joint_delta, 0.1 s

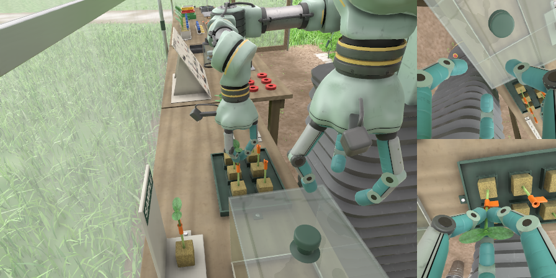R joints 89 6 -92 96 -123 104 5, 434 65 146, -2 3 -100, -60 -80 -1, 0, tips 0 -9 147, 8 4 147, -6 4 147. L joints 137 68 -120 128 -105 112 20, 346 334 289, 0 0 -100, 100 1 0, 54, tips 0 35 147, 30 -18 147, -31 -17 147. Torso joints 396. Base. Camera 520 596 539, -3 -84 -54, -99 8 -7

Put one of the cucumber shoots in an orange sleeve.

R492501496502494492503499t500504498i497498498m505496497 L500500500500500500500501t500500500i500500500m500500500 B500500500
